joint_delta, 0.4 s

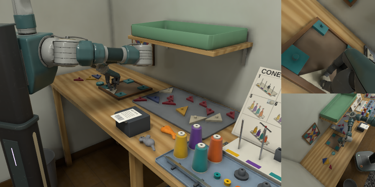R joints 77 46 -98 119 38 -93 112, 509 -156 34, 1 0 -100, 82 -57 1, 3, tips 15 33 125, 16 57 127, 7 45 63, -10 43 56, -22 42 51. Torso joints 653. Base. Camera -732 -727 558, 88 28 -39, 29 -96 -3

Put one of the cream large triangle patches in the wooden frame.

R500500500500500500500505t500496500i499504500m500499500r500500500l500500500 B500500500
